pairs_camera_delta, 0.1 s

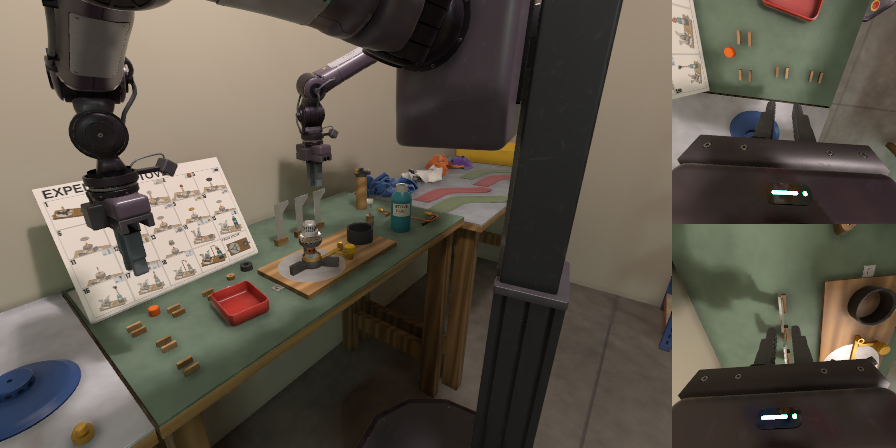R -66 -132 1099, 4 93 36, 75 21 -63, 20. L -326 66 560, 3 93 36, 78 20 -60, 22. Base. Camera 434, -4 -93 -36

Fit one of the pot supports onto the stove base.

R: position x=+0 y=+8 z=+5 rotation rx=+0.2 ry=+0.2 rz=+0.5 grip=-1 | L: position x=+0 y=+0 z=+0 | base forward=+0 left=+0 turn_left=+0.0
